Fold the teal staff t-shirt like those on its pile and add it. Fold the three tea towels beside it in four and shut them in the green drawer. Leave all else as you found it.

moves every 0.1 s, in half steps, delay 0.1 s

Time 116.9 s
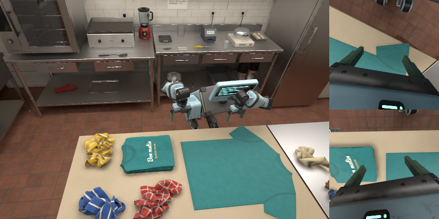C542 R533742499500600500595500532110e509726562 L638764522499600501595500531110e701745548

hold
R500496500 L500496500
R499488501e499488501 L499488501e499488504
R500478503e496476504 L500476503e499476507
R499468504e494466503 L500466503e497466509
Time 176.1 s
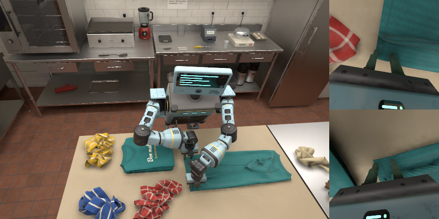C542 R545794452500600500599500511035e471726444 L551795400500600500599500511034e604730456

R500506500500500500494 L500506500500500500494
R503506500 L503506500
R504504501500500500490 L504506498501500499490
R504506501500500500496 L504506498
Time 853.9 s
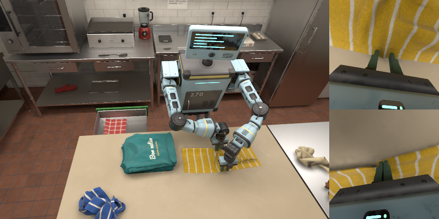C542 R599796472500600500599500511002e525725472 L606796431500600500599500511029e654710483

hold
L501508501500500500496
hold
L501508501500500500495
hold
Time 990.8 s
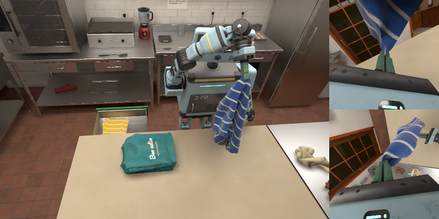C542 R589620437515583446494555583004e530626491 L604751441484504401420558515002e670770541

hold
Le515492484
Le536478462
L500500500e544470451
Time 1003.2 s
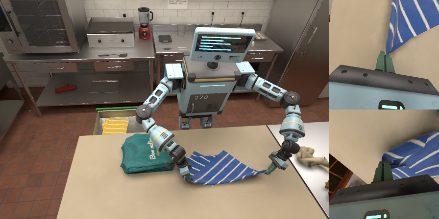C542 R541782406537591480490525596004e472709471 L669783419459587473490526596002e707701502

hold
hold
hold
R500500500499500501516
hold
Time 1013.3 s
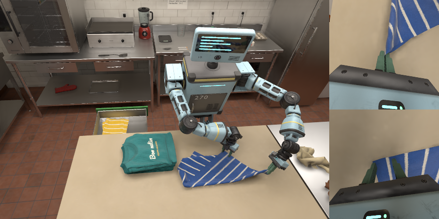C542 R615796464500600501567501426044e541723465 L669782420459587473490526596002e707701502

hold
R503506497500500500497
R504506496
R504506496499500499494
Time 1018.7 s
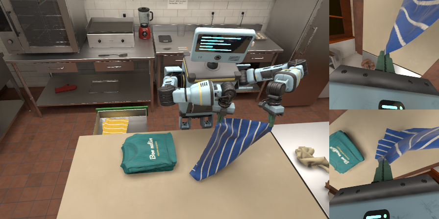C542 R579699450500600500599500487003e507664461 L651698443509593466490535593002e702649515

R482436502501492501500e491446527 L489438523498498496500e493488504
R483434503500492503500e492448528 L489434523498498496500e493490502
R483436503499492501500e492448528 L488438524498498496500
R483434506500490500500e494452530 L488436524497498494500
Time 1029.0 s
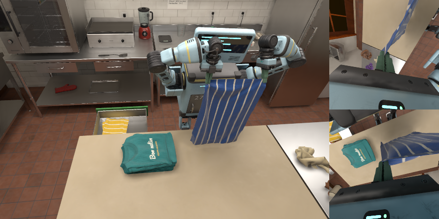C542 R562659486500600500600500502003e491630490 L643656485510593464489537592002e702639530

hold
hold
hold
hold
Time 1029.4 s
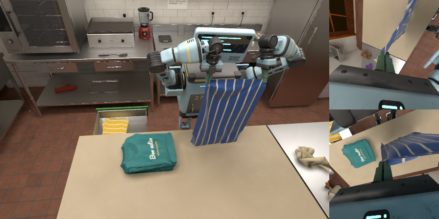C542 R562659486500600500600500502003e491630490 L643656485510593464489537592002e702639530

hold
hold
hold
hold
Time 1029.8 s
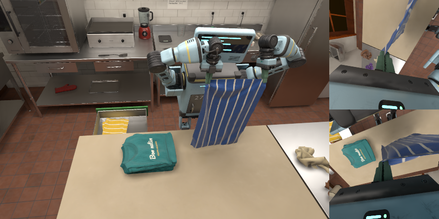C542 R562659486500600500600500502003e491630490 L643656485510593464489537592002e702639530

R500508492 L501508493
R501516482 L502514483499500499500
R502526469 L503522470498500496500
R505532460 L503528465500498494500
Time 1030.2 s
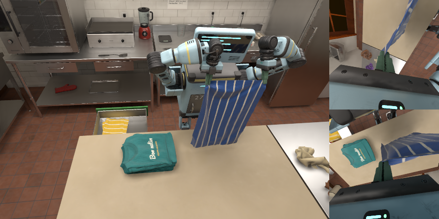C542 R562661484500600500600500502003e491631489 L643658484510593463489538592002e702640529

R505534457500498500500 L503532462501498496500
R503532456 L503532462500500494500
R505532455500498500500 L503532465500500494500
R505532455500496500500 L503532465
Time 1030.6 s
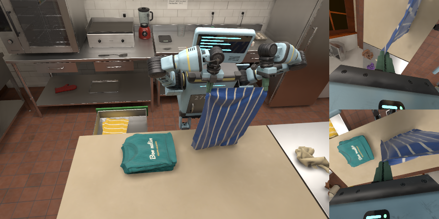C542 R563668475500600500600500502003e491636484 L644664475514592464490538592002e701642524

R505530455e502514486 L505532466500498497500
R505528455500498500500 L505534466500498497500
R505528455499496499500 L505534466500498497500e497506486
R505530455 L503534465500498497500
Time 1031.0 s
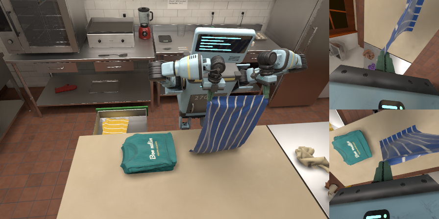C542 R564675465500600500600500504003e492640480 L645672468517592465490537592002e701644520

R505528455500498500500 L503534465498500496500
R505530455500496500500 L503536465500500497500
R506532456 L503536465500498497500
R505532457497498500500 L505534463
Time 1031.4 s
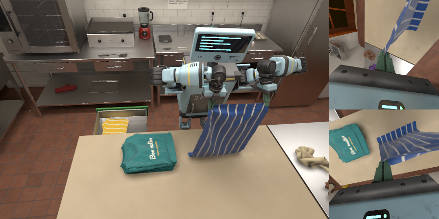C542 R565682455500600500600500507003e494644475 L645680460520591465490538592002e700646516

R505532457 L503536462500500497500
R506532456497498500500 L503536462
R506534456497498500500 L505536463
R505534457497498500500e511514488 L505536463499498499500
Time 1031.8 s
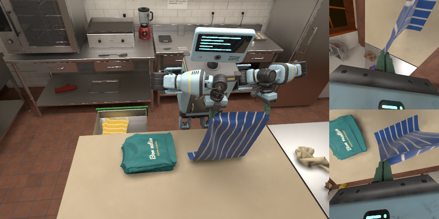C542 R566689445500600499600500508003e496649471 L646688451522591465490537592002e699650510

R506534459 L503536462500498497500e488506480
R505534457496500499500 L503536462
R505534457 L502534463499500499500
R505534457497498500500 L503536462499500499500
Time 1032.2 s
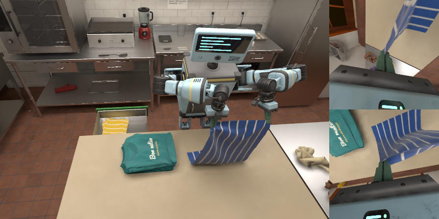C542 R567697435500600497600500509003e498653468 L647696443523591466490537592002e697652506

R506536459497498500500 L505538460500500497500
R506536459496498499500 L506538462
R505536460 L503538462
R505538460497498500500e515518490 L503538462499498499500
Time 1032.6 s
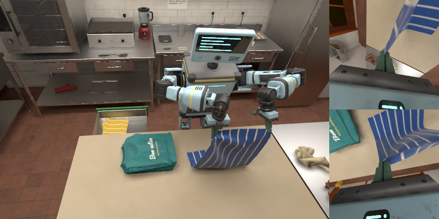C542 R568705426501600495600500510003e501658465 L648704434525591466490537592002e695656501

R505536460e515514493 L503538462
R506536462497500500500 L505536460500500497500
R506540462497500500500 L503540462
R505536463497498500500 L503536462
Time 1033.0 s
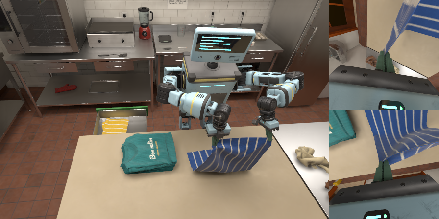C542 R569713417501600493599500510003e505662462 L649713426527590466490538592002e692660495

R503528470497498500500 L503528470
R502520480 L504520479499500499500
R503510491 L501510490
R500504497499500499500
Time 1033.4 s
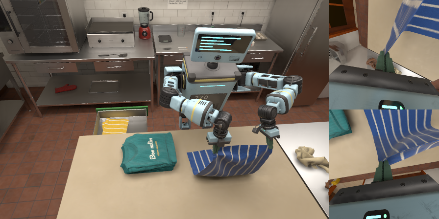C542 R570720411501600492599500511003e508667460 L650720419527590466490538592002e689663492

hold
hold
hold
hold
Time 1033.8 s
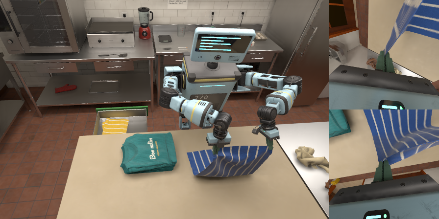C542 R570720410501600491599500511003e508667460 L649720419528590466490538592002e689664491

hold
hold
hold
hold
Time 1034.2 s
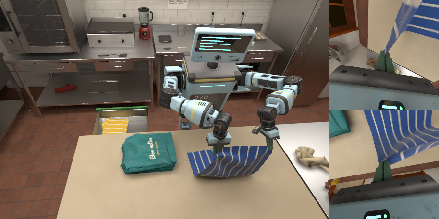C542 R570720410501600491599500511003e508667460 L650720419527590466490538592002e689664491

hold
hold
hold
hold
hold
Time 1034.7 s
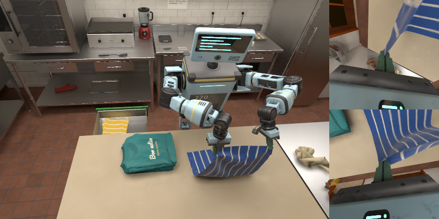C542 R570720410501600491599500511003e508667460 L650720419527590466490538592002e689664491

hold
hold
R500510503 L499510504
R499522507 L497524509500498500500
R495536511501498501500 L496538516
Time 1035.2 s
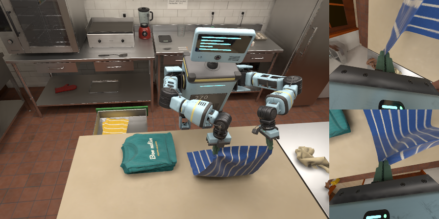C542 R570721410501600491599500511003e508667460 L649721419527590466490538592002e689664491

R492544514 L493544521
R492548517e482514499 L492548526
R492548520501498499500e482512499 L491548527501498501500
R492546523 L491548527
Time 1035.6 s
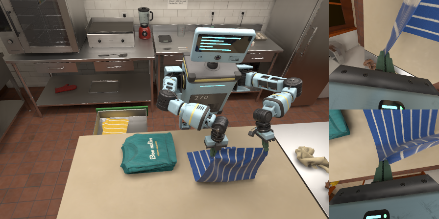C542 R569730413500600492599500511003e505671460 L648730423528590466490538592002e691667491

R492546523503498500500 L491548530500498500500e503512497
R492544526 L489544531e503508500
R491544527 L488542533500500503500
R491538530500498500500 L490540534
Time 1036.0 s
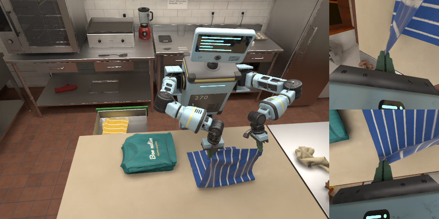C542 R567741419501600493599500513003e501674459 L646740430528590467488538592002e692671490

R490540534 L490542537500498503500
R490536534501498501500 L491538538
R490538537503498500500 L490536540499498501500
R490538537 L490536540500498503500
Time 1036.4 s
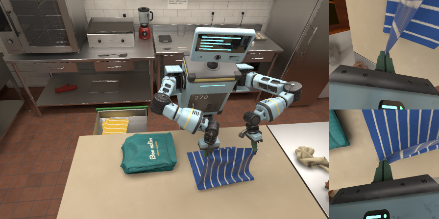C542 R565749426500600494599500514003e497677460 L644749438527590467487538592002e693674491

R490536537500498500500 L490536540500500503500
R491536538500496500500 L490536540499500501500
R490540537e489510500 L490540540500498503500e498516496
R490540534503498500500e492510500 L491540536499500504500
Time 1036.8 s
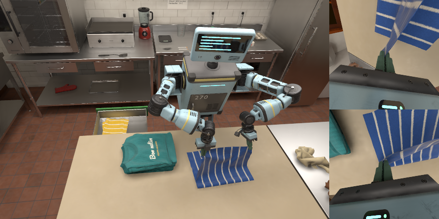C542 R563757435501600494599500516003e493681460 L641757447525591466486538591002e695679490

R491538533 L490540534499502504500
R492542534504500501500 L490542534
R492542534504500501500 L490542534500502503500
R491544536504498498500 L491544533500502506500
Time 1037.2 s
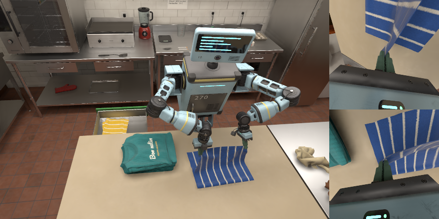C542 R561766442500600496599500516003e491684460 L639766455523591466485538591002e695684489

R490542534504498498500 L492544534500502506500
R491542536504500501500 L491542536500502506500
R492542534e503518500 L490542534499502504500e497528497
R492544534e501518499 L492544534499502504500e497528497
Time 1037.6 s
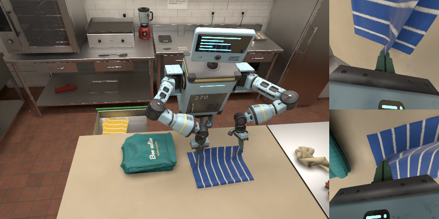C542 R559776450500600499599500516003e490690460 L637776463519592465485538591002e695691489

R492540534501500499500e500520500 L491540533500502506500
R492534528 L492532528500502506500
R495520517 L495520517
R499512510 L499514510
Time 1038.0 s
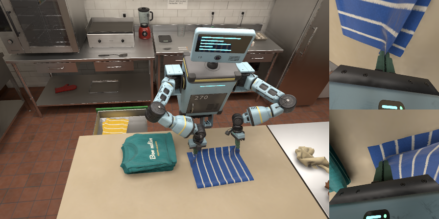C542 R557785457500600500599500516003e490694460 L635784470515592464485538591002e695697489

R500504503
R500500500 L500500500
hold
hold
R501486493 L501486493
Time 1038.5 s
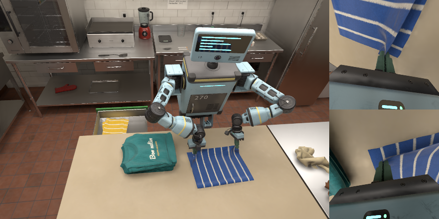C542 R557786458500600500599500516003e490695460 L635786471515592464485538591002e695699489

R504472484 L504472484
R506456473499498501500 L506458476500498497500
R506448467 L509446467
R508442463497500500500 L509442462500498497500
